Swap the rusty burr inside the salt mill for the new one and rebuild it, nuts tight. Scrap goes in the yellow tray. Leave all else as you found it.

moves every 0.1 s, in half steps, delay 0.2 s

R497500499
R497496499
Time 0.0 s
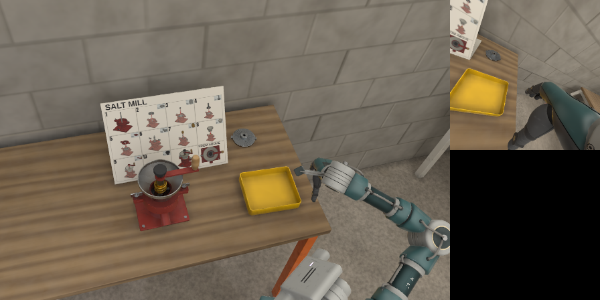C553 R603797443500600499512501599096t515488623i521606624m504606625r487607622l472604602e674774388

R497488499e502490499
R497476499e502480499
R497466497e502468499
R499458496e502462499
R499450498e500456500
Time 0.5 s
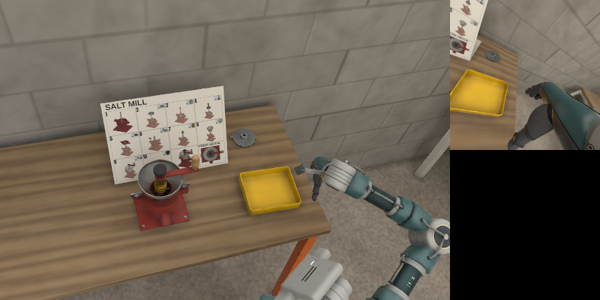C553 R603795443500600499512501599096t515488623i521606624m504606625r487607622l472604602e674771388

R497446499e500454500
R497448499e498452501
R497450497e500452500
R497454499e502454499
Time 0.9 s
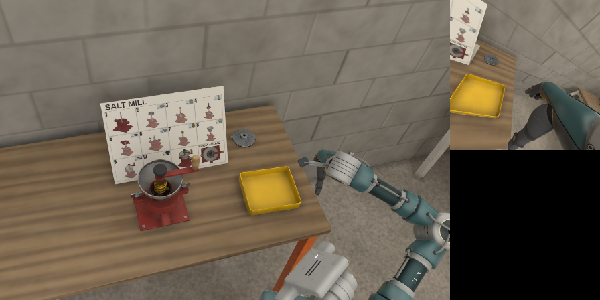C553 R603783443500600499512501599096t515488623i521606624m504606625r487607622l472604602e674760388

R497454499e502456499
R497454499e500458500
R497456497e500460500
R497460497e502462499
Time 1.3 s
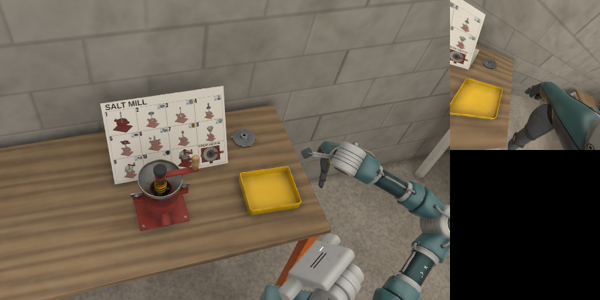C553 R603774443500600499512501599096t515488623i521606624m504606625r487607622l472604602e674750388

R497458497e502460499
R497458499e502460499
R497456499e502460499
R497458499e500462500
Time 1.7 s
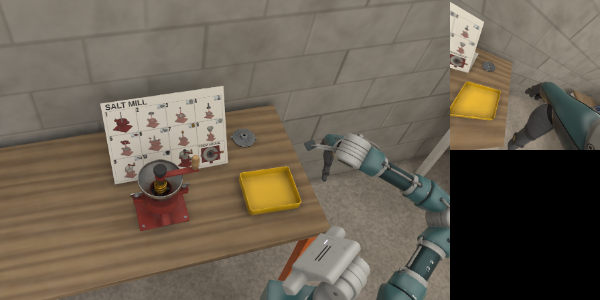C553 R603766443500600499512501599096t515488623i521606624m504606625r487607622l472604602e674743388

R497460499e502464499
R497464497e502466499
R497464497e502466499
R499464498e502466499
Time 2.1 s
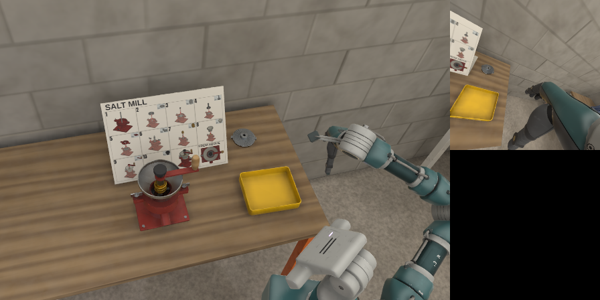C553 R603756443500600499512501599096t515488623i521606624m504606625r487607622l472604602e674733388

R497462499e502464499
R497462499e503464501
R497460497e503462501
R497464497e504462501
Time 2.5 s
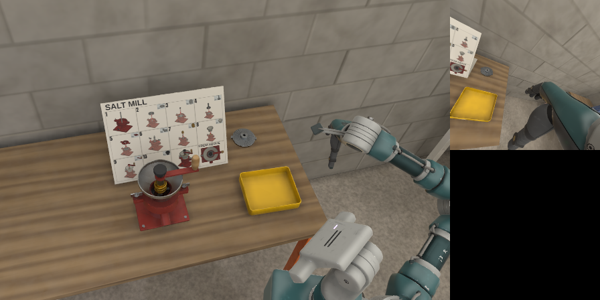C553 R603750443500600499512501599096t515488623i521606624m504606625r487607622l472604602e674727388

R497474497e504470499
R497486499e502484499
hold
hold
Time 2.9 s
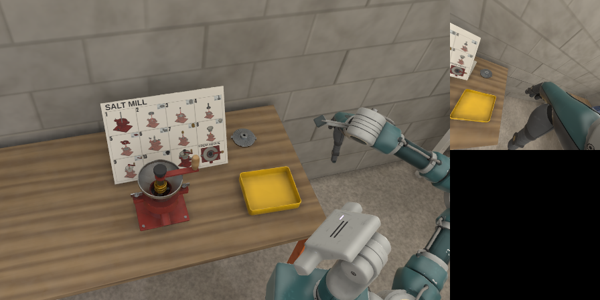C553 R603743443500600499512501599096t515488623i521606624m504606625r487607622l472604602e674719388

hold
B500501502
B501503509
B501506521
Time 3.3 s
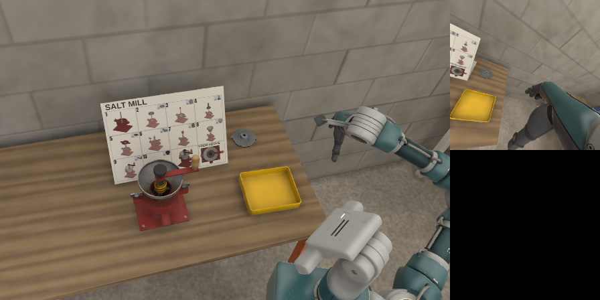C553 R603742443500600499512501599096t515488623i521606624m504606625r487607622l472604602e674719388

B502509534
B502512545
B502515554
B502518563
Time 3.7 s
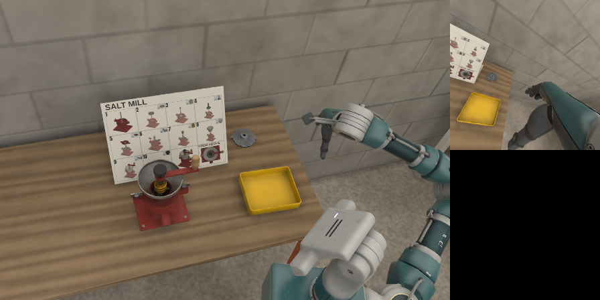C553 R589742446500600499503501600096t515488623i521606624m504606625r487607622l472604602e664719397

B503519570
B503521576
B503522580
B503523581
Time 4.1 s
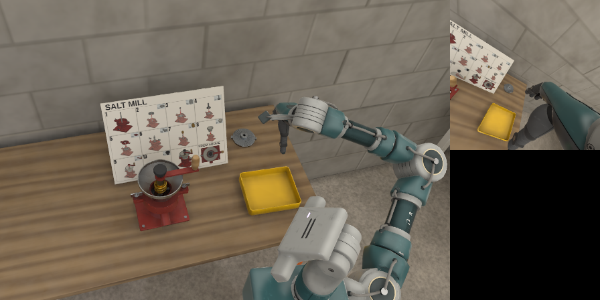C553 R560742447500600499486501599096t515488623i521606624m504606625r487607622l472604602e646719409

B503522581
B503522579
B503521576
B503519571
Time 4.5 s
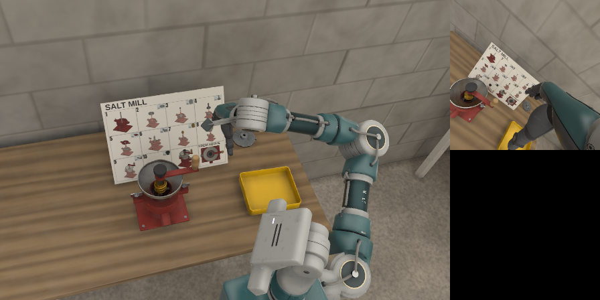C553 R520742441500600499463501593096t515488623i521606624m504606625r487607622l472604602e613719424

B502517564
B502515555
B502513545
B502509534
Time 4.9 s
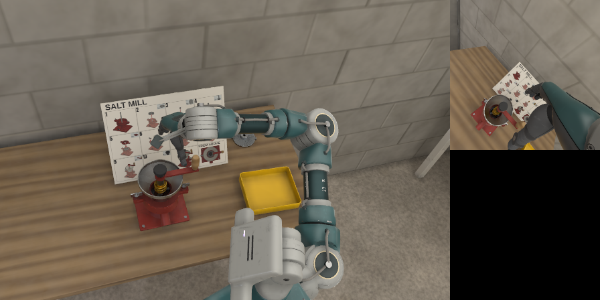C553 R489742429500600499446501584096t515488623i521606624m504606625r487607622l472604602e582719431

B501506522
B501503510
hold
hold
